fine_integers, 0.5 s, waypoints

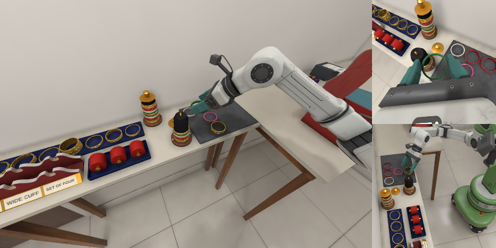R 778 -149 1068, 64 28 -71, 40 -92 1, 67. Base. Camera 504 143 1372, 53 -45 -72, -64 -77 0
77827,-14929,106827,-27182,-5699,-11151,6699,0,0,0

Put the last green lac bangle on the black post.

80440,-8153,107165,-27564,-4642,-11395,6323,-2,26,0
